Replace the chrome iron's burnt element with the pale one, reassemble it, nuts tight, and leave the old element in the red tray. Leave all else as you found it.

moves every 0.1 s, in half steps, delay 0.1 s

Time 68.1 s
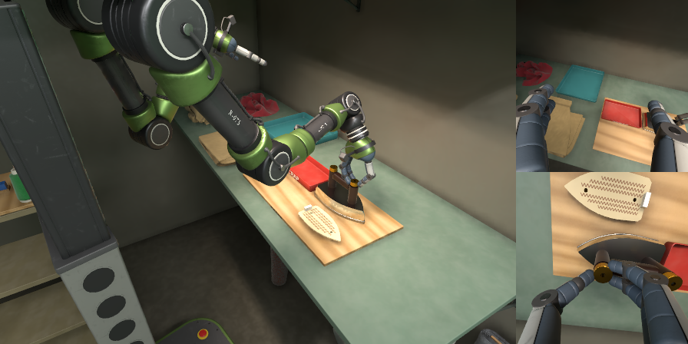C534 R571653461499600500426499567017t500482644i512517646m488516646e500600410 L490574533565558550561499421126t500575645i512426647m488426647e412612479

R500496500500360498500t500507498i500493498m500495499
R500496500500358498500t500509497i500492497m500494498
R498498500500358498500t500510497i500491497m500493498
R500496500503382496500t500505499i500495499m500496499
R500496498503428496500t500499500i500501500m500501500
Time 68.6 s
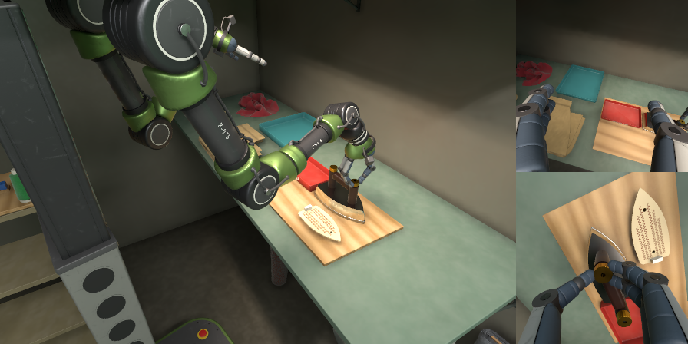C534 R571653461499600499404499471017t500483644i512516646m488515646e492608399 L490574533565558550561499421126t500575645i512426647m488426647e412612479

R500496498502492498500t500498500i500502500m500502500
R501498496502558500500t500497500i500502500m500503500
R499500496502606500500
R500500498502632500500i500501500
R500498498500640498500
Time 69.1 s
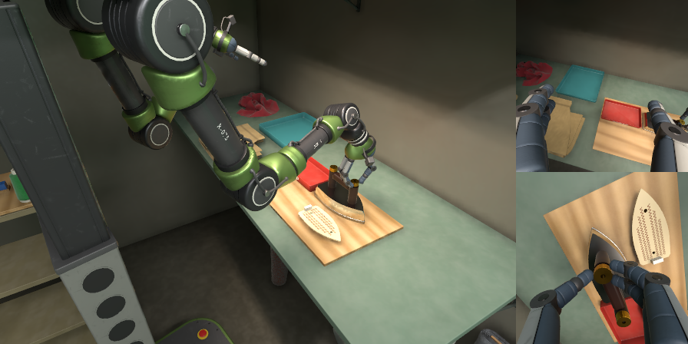C534 R571653461499600500401499489023t500479645i512519647m488519646e491608398 L490574533565558550561499421126t500575645i512426647m488426647e412612480

R500496498500642498500i500502500m500501500
R498496498498642498500t500503501i500495500m500496500
R498496498498642498500
R499496496498616500500t500503501
R499496496498572500500t500501500i500499500m500499500
